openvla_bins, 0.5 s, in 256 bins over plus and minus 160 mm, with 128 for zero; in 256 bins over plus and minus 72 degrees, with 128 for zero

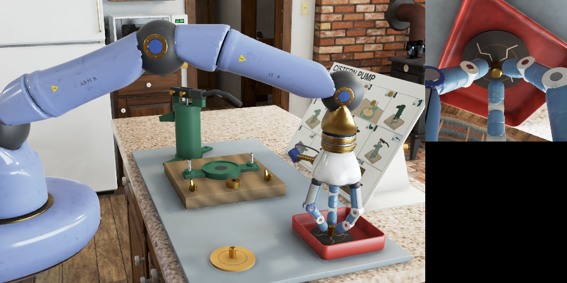R 225 153 902, 1 95 31, 96 -10 27, 18, tips 0 -18 146, 14 8 146, -14 8 146. Base. Camera 1377, -2 -95 -30

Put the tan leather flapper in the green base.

79 110 103 128 128 128 63 128 127 129 130 129 129 126 129 129 128 128 128
